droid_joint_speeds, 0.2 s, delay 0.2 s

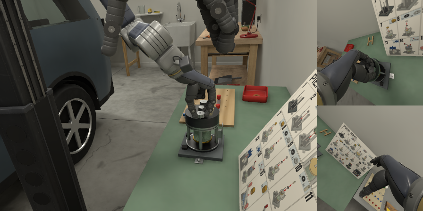R joints 93 49 -53 121 60 -100 1, 369 -394 1247, 0 0 -100, 100 0 0, 96, tips 15 -12 123, 21 106 124, 4 106 125, -13 107 122, -28 104 102. L joints -14 32 -60 74 -9 -95 95, 432 -61 994, -1 0 -100, -89 -45 0, 17, tips 16 -29 125, 24 -61 125, 6 -62 126, -10 -40 63, -21 -39 57. Torso joints 818. Base. Camera 387 -644 1288, -11 90 -42, 99 8 -8

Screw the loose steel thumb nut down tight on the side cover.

[0.00, 0.00, 0.01, -0.01, 0.01, 0.00, -0.01, 0.00, 0.000, 0.000, 0.000, 0.000, 0.000, 0.000, 0.000, 0.000, 0.000, 0.000, 0.000, 0.000, 0.000, 0.000, 0.000, 1.20, -0.01, -0.70, 0.36, 0.91, 1.17, -2.19, 0.98, 0.001, -0.005, -0.005, 0.000, 0.005, 0.000, 0.000, 0.005, -0.006, 0.000, 0.000, -0.007, -0.003, 0.001, -0.009, -0.002, 0.000, 0.000, 0.00]
